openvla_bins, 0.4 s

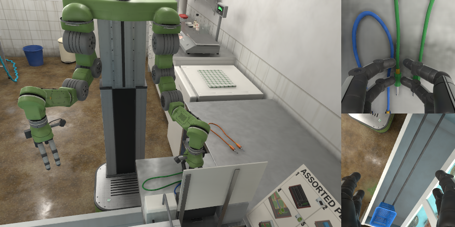R -491 159 977, -8 83 56, 62 48 -62, 126, tips 18 -74 147, 18 74 147, -18 74 147, -18 -74 147. L 87 276 1089, -8 83 55, -39 -54 75, 11, tips 18 15 144, 18 -12 143, -18 -12 143, -18 12 143. Base. Camera 1694, 8 -83 -55

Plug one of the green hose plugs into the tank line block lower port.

128 128 128 128 128 128 255 128 128 128 128 128 128 128 128 128 128 128 128 127 130 129 128 128 128 64 128 133 130 128 119 131 128 119 131 128 136 131 128 128 128
